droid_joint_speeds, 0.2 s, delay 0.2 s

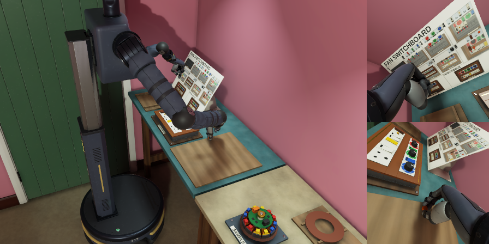R joints 30 50 -61 82 91 -41 -61, 463 -237 833, 0 0 -100, 36 93 0, 7, tips 15 35 124, 24 58 126, 6 56 125, -10 40 61, -21 40 55. L joints 7 28 -25 123 7 -86 40, 466 198 987, 0 0 -100, -99 -11 0, 0, tips 21 -44 80, 18 -46 124, 6 -44 75, -10 -40 66, -22 -39 60. Torso joints 860. Base. Camera -242 -1385 1853, 35 74 -57, 91 -41 3

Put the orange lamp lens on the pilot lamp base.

[0.00, 0.19, -0.03, 0.50, -0.42, 0.12, 0.77, 1.00, 0.000, 0.000, 0.000, 0.000, 0.000, 0.000, 0.000, 0.000, 0.000, 0.000, 0.002, -0.007, -0.001, 0.004, -0.006, -0.01, 0.00, 0.00, 0.01, 0.00, 0.00, 0.00, 1.00, 0.000, 0.000, 0.000, 0.000, 0.000, 0.000, 0.000, 0.000, 0.000, 0.000, 0.000, 0.000, 0.000, 0.000, 0.000, 0.000, 0.000, 0.000, 0.00]
